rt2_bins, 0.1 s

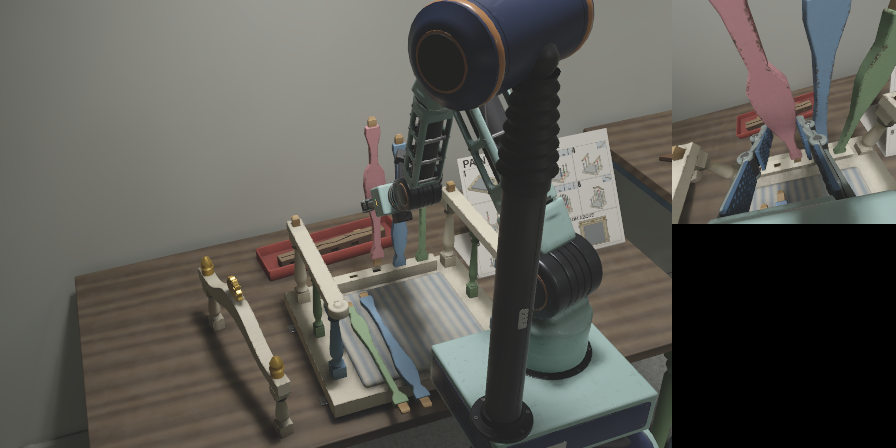R 614 56 229, 81 -1 -59, -1 -100 1, 40. Base. Camera -757 575 1169, 79 -24 -56, -32 -95 -5

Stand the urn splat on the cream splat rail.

0 128 128 124 128 128 128 197 128 128 128
